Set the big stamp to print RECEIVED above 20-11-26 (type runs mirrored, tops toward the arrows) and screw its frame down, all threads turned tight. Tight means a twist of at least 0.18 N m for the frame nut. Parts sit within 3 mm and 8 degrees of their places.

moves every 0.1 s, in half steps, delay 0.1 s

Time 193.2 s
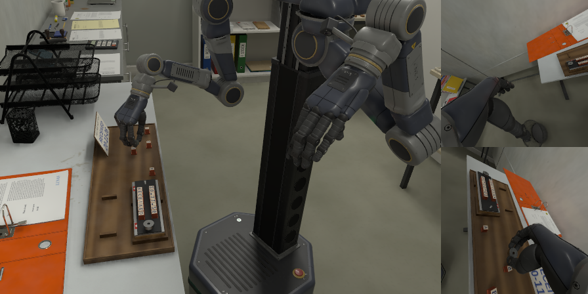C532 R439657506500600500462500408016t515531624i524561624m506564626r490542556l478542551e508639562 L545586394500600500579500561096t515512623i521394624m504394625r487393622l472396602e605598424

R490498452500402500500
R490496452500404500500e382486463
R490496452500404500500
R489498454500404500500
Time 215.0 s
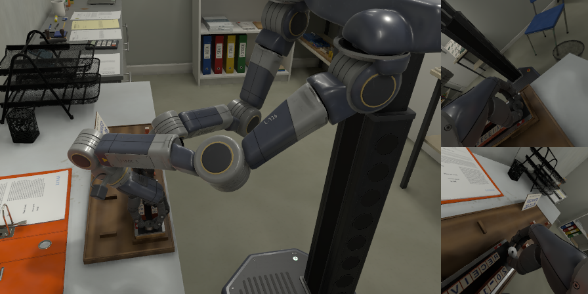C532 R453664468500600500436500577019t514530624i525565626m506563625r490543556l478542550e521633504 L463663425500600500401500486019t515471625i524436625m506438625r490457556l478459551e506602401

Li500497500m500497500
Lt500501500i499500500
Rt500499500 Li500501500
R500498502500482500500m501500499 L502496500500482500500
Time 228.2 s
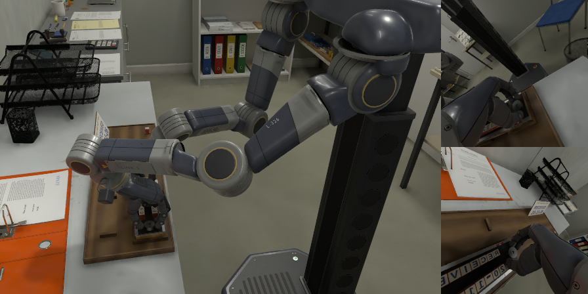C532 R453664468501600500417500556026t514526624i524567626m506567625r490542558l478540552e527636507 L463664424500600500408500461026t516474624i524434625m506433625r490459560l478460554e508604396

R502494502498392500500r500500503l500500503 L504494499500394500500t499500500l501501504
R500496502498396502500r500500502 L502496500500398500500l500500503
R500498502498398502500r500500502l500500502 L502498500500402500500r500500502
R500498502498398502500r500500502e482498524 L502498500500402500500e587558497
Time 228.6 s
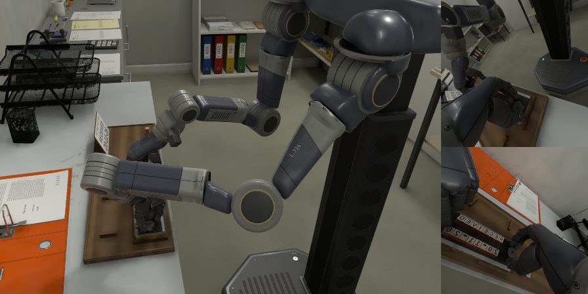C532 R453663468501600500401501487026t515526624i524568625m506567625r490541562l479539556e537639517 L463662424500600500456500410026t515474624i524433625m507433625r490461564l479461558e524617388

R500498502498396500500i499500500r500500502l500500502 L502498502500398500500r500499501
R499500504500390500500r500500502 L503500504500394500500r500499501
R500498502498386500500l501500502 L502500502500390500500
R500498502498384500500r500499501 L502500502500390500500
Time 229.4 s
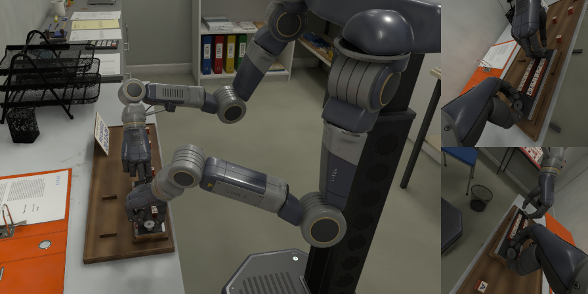C532 R453663468500600500532500405026t515526624i523568625m506567625r490540566l479539560e508629521 L463662424501600500595500469026t515474624i523433625m507433625r490460566l478461559e559638405

R500502500500400500500 L503506504498402500500
R502502500500398500500 L500506502498402500500
R502504500500394500500 L500506502498398498500
R502504500500392500500 L500506502500396498500e405476496
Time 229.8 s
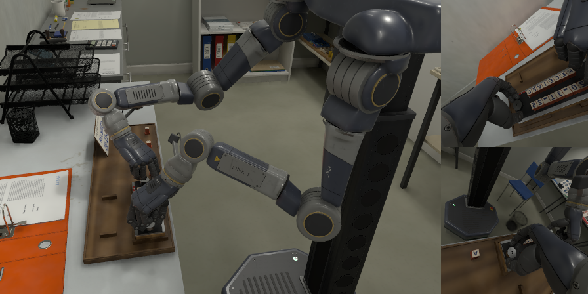C532 R453664468500600500590500456026t515526624i523568625m506567625r490540566l479539560e491615514 L463663424500600501590500543026t515474624i523433625m507433625r490460566l478461559e557638408

R502500500500394500500 L500502502498396500500
R502498500500408500500t500504500i500496500m500495500e484458458 L500498502498410498500t500494500i500504500m500505500
R502498502500448500500 L503496504498448498500
R502498502t500504500i500496500m500495500 Lt500497500m500505500
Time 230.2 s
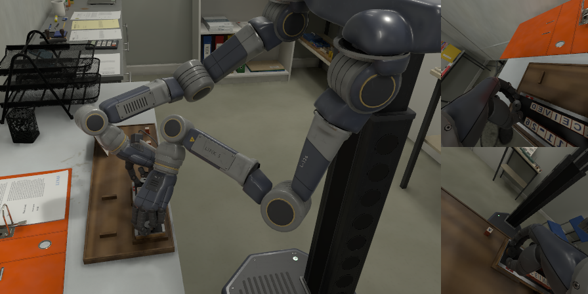C532 R453664468500600500595500532025t515527624i523567625m506566625r490540566l479539560e485604503 L463664424499600500537500593025t515473625i524433625m507434625r490460566l478461559e539633410

Rt500499500i500496500m501500500 Lt501501500i500504501m500501500
Rt501511497i500496499m500495498l500500499 Lt501489497i499504499m499505498r500500499
Rt503527490i498489496m499488494r500500498l500500497 Lt503476492i499510497m499511495r500500497l501499498
Rt504534485i498485494m499484492r500500497 Lt503471489i498511495m499513494
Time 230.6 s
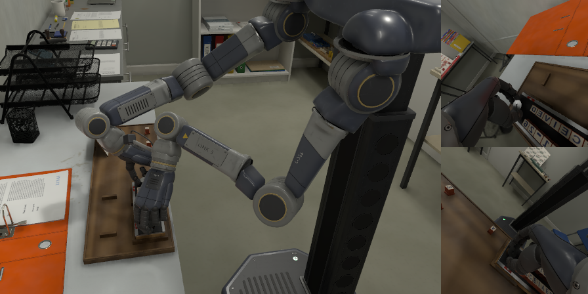C532 R453664468500600500592500538019t515530624i524564625m506563625r490540566l479539559e485603503 L463664424500600500530500596019t514470624i524436626m506437625r490460566l478461559e536632411

Rt503526490i498488496m499488495r500500497 Lt503478493i499509497m500510496r500500497l501499497
R502498502500514500500t504527490i498487496m500487495r500500497l501501497 L500498502500514500500r500500497
R502498502500558502500r500500497 L502498500502556500500l500500498
R502498502500596502500t504525490 L502500500502594500500t503480493i498510497r500500497l500500498
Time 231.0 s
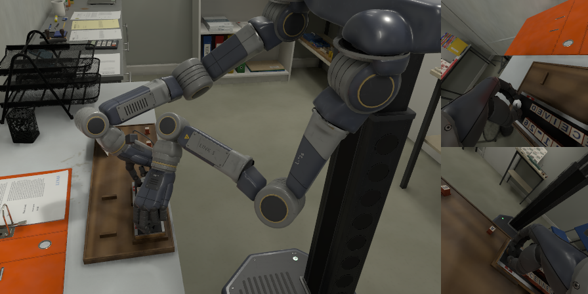C532 R452664468500600500596500528016t515532624i523564625m506562625r490540562l479540556e485603503 L463664425500600500539500592017t515468624i524436625m506438625r490460562l479460556e537633411

R504498501498608500500t503523492m499488495r500500497l500500498 L502500502500606500500
R504498501498608500500 L502498502500604500500t501479493r500499497l500499498
R502498502500604500500t503525491r500501497l500500498 L505498503500602502500t501478492i498512496r500499497l500499498
R502498502500602498500t502523491i499489496m500491496l500501498 L505498503500600502500t501479493l500499498
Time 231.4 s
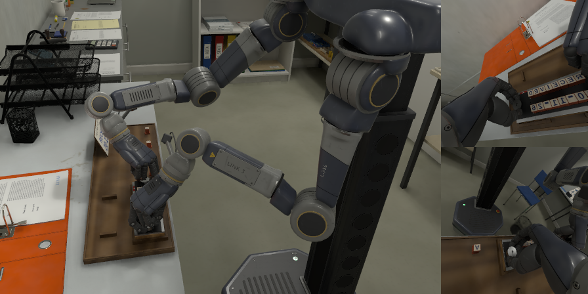C532 R452664468500600500587500450016t515531624i523563625m506561625r490540559l479540553e490614515 L463664424501600500593499538017t515468624i523436625m506438625r490459559l479459554e555638408

R504498501498602500500t502522492 L502498502500598502500
R504498499500600500500t502521493i499490497r499501499e581560529 L502498502500598500500t501480493i499511496r500499499l500499498e488494468
R504498499500604500500m500492496l500501499 L502498502500602500500
R504498499500610500500t502521493i498491497r499501499 L502500502500608500500
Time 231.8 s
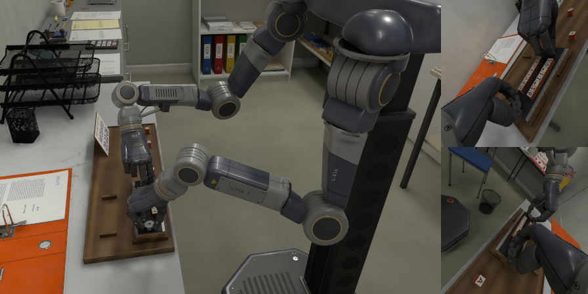C532 R453664468500600500527500404016t515530624i524563625m507561625r490541557l479541552e507628523 L463664424500600499593499465017t514469624i523436625m506438625r490459557l478458551e560638406

R504498499500614500500t502520493r500502499 L503498504502612500500t502480493i499510497r499499499
R504498497500616500500 L505498503502614500500
R503498495500614502500t503521492m499491496 L504498501502612500500
R503498495500608502500t504523492i499490497m499490496e563512477 L504498501502608500500
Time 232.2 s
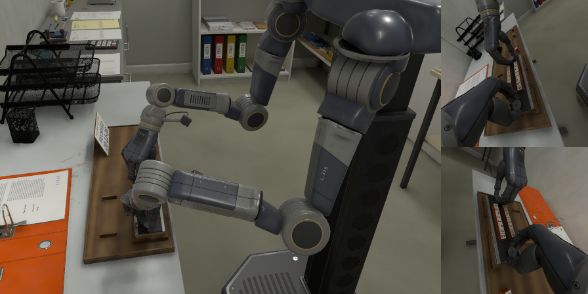C532 R453664469501600500443500418017t514531624i523563625m507562625r490543556l478542551e528637523 L463664424500600499535499406017t514469624i524436625m506438625r490458556l478458551e545631392

R504498497500604502500t504525490i498489496m499489495e543506471 L505498503502604500500
R504498497502602500500t504526490i498488496e518500468 L505498503500600500500
R503498495502602500500 L505498503500598498500
R503498495502606502500m500488495 L505498503500602498500
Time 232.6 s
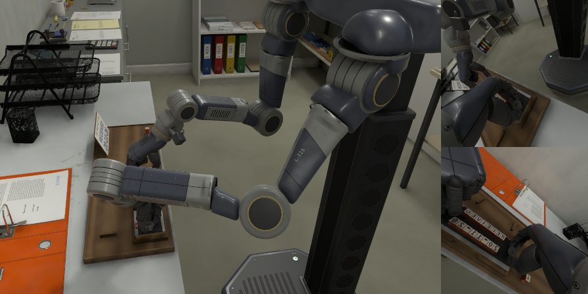C532 R453664468501600499401501483016t514531624i523563625m506562625r490543556l478542551e539639518 L462664424499600500459499409017t514469624i524437625m506438625r490458556l478458551e525617387

R501498496502608502500m500489495 L505498503500606500500
R501498496502612500500t504525491 L504498501498610500500
R501498496502612500500t504523492i498489497m499490496 L504498501498610498500
R502496498504576499500 L504498501498574498500
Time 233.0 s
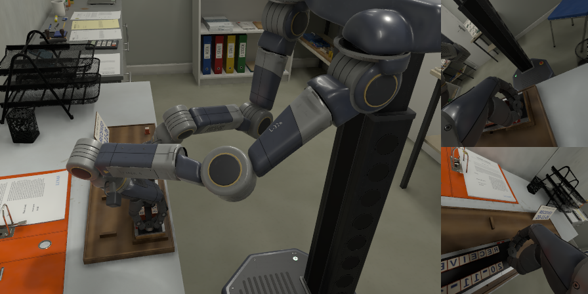C532 R453664468500600498421501562016t514531624i523563625m506562625r490543556l478542551e530636508 L462664424499600500406499467017t514469624i524437625m506438625r490458556l478458551e509605396

R502496498504530499500t505523492i499490497 L504496501500530500500
Rt504519494i499492497m500493497 L504496499500506500500
hold
Rt504518494
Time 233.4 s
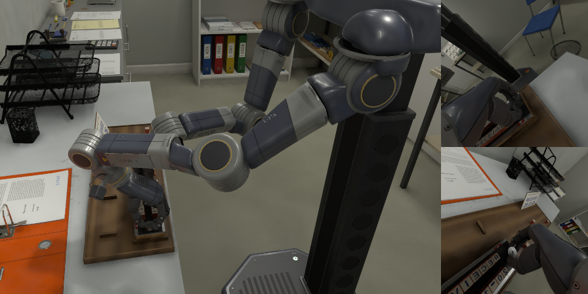C532 R453664468500600499438500579017t515530624i524563625m506561625r490543556l478542551e524633501 L463664424500600501401500489017t514469624i524437625m507439625r490458556l478458551e505602400

Rt503517495i499492498 Lt502483495i498508498m499507497
Rt501507498i500497499m500497499 Lt501493498i499503499m500503499
Rt500499500i500501500m500501500 Lt500501500i500499500m500499500
Rt500498500i500502500m500502500 Lt500502500i501498500m501498500
Rt500497500i500503500m500503500 Lt500503500i501497500m500497500
Ri500503500m500503500 Li500497500m500497500
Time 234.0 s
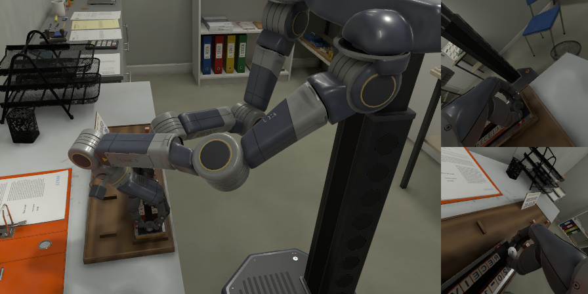C532 R453664468500600500438500578020t514528624i524565625m506563625r490543556l478542551e524633501 L463664424500600500401500489021t514472625i524436625m506437625r490458556l478458551e505601401

Rt500498500i500501500 Lt500502500i500499500
Rm500502500r500499501l500499501 Lm500498500r500501501l500501501
R502500500500496500500r500497503 L502500502500498500500t501501500m500498500r501503503l501503503
R502498500500460500500t501500500i500501500r500498506l501498505 L502498502500462500500t501500500i499500500r500502506l500501504e509504482
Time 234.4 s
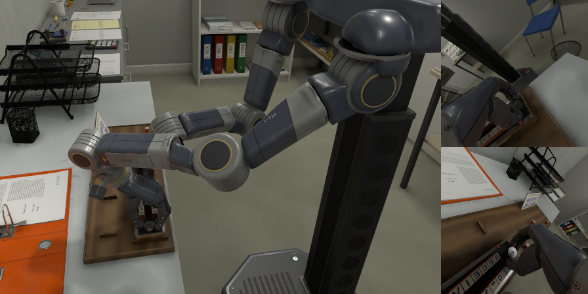C532 R453664468500600500438500578025t514526624i524567625m506566625r490543556l478542551e524633500 L463664424500600500401500489025t514474625i524433625m506434625r490458556l478458551e505601400

R502494502500414500500i500501500l500499504 L502494502498416500500i499499500r500501505l501502504
R503492504500392500500l500499503 L504492499500394500500l501501505
R504492501500390500500r500500502l500500502 L504492499500390502500r500500502l501501504
R502494502498392500500r500500502 L504494499500394500500r500500502l500500504
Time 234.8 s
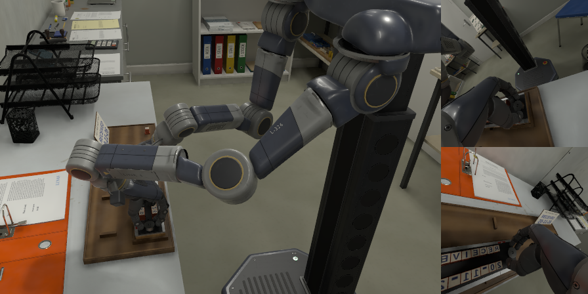C532 R453663468501600500407501535026t515526624i524567625m506567625r490541562l478540555e532637510 L463663424500600500419500441026t515474625i523433625m506433625r490460562l479461556e511607393

R500496502498396502500r500500502l501500502 L502496500500398500500r500500502l500500502e579558468
R500498502498398502500r500500502e507502523 L502498500500400500500r500500502
R500498502498398500500r500500502l500500502e476498525 L502500502500400500500r500500502
R498498502498394500500r500500502e452492524 L502500502500396500500
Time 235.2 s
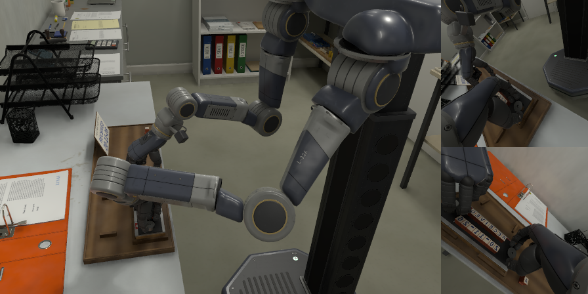C532 R453663468500600501409501458026t515526624i524567625m506567625r490540564l479540557e538639518 L463662424500600499485499401027t515474625i523433625m506432625r490460564l478461559e529620386

R499500504498388500500 L502498502500392500500
R501498504498386500500 L502498502500390502500
R500498502500384498500l501499501 L503500504500388502500
R500498502500384498500 L503500504500388500500
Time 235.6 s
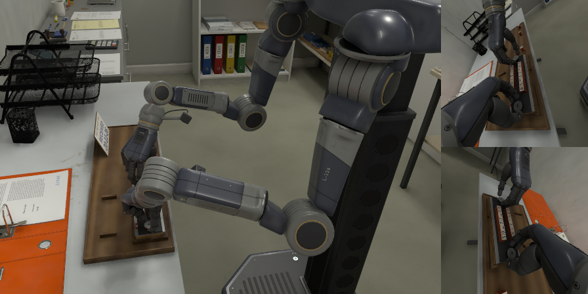C532 R453663468499600500470500404026t515526624i524567625m506567625r490540566l478540559e525636522 L463662424500600500562500422027t515474625i523433625m506432625r490460566l479461559e549633394

R500498502500390498500 L502500502500394500500
R500498500500396498500 L502500502498400500500
R500498500500400500500 L502502502498402498500
R502502500500400500500 L503504504498404498500
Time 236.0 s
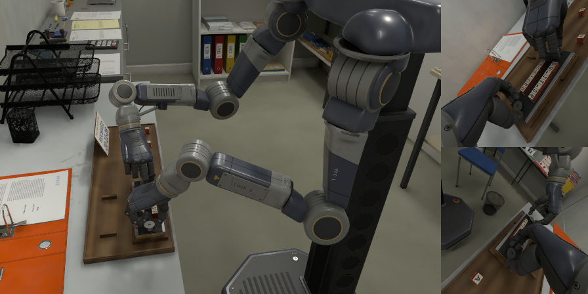C532 R453663468500600500552500414026t515526624i524567625m506567625r490540566l479539560e503625521 L463662424500600501600500492027t515474625i523433625m506432625r490460566l479461559e561638407

R502504500500398500500 L502506502498400498500
R502504500500394500500 L500508502498396498500
R502504500500390500500 L500506502498392500500
R502500500500386500500 L500502502498388500500
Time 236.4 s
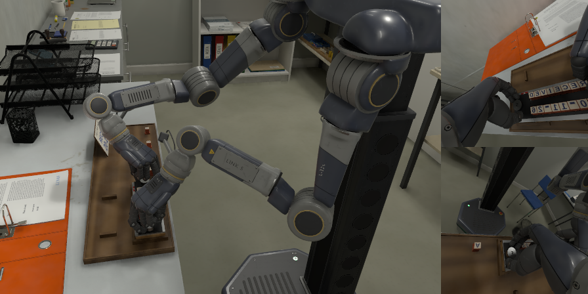C532 R453664468500600500597500476026t515526624i524567625m506567625r490540566l479539560e489611511 L463664424500600501578499563027t515474625i523433625m506432625r490460566l479461559e551637408

R500498502500412500500t500505500i500496500m500495500e485460456 L501496504498412498500t500494500i500504500m500505500e410468520
R502498502500458500500 L503496506497458496500
Ri500495500m500495500 Li500504500m500506500
Rt499500500i500499500m500499500 L502498502500500498500t500499499i500499500m500502499
